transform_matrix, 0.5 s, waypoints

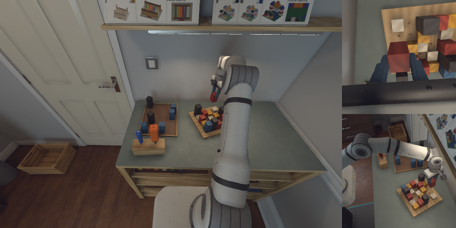R 734 -149 199, 0 0 -100, -94 -33 0, 36. Base. Camera 4 151 755, 69 1 -72, 1 -100 0
matrix: 0.329 -0.944 -0.004 0.734 -0.944 -0.329 -0.001 -0.149 -0.001 0.004 -1.000 0.199; gripper: 0.036
base: 0.000 0.000 0.000

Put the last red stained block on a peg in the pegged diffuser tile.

matrix: 0.329 -0.944 -0.004 0.734 -0.944 -0.329 0.017 -0.151 -0.018 -0.001 -1.000 0.141; gripper: 0.028
